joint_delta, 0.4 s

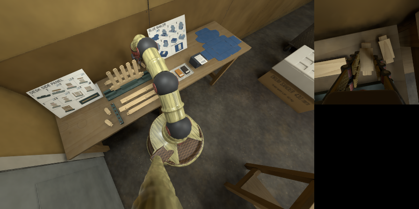R joints 16 53 24 53 0 37 -1, 816 -224 56, 21 -6 -98, -27 -96 0, 33. Torso joints 188. Base. Camera 28 151 955, 30 -25 -92, -63 -77 0

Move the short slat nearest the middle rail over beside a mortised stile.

R533334536631556504413491 B500500500
